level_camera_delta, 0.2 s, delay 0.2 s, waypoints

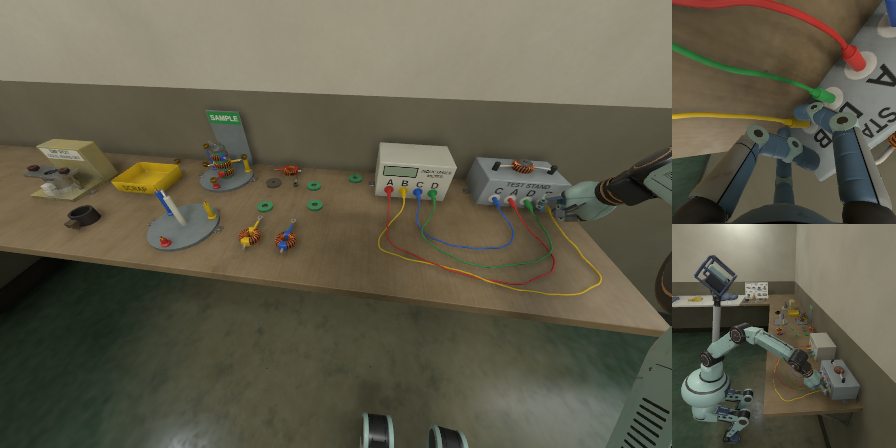R 614 428 477, 7 85 52, 12 -52 84, 31, tips 0 28 102, 18 10 146, -18 10 146. Base. Camera 1279, 0 70 71, 100 0 0

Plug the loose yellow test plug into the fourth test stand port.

R501500500500500500492t500500500i493496498m507496498 B500500500
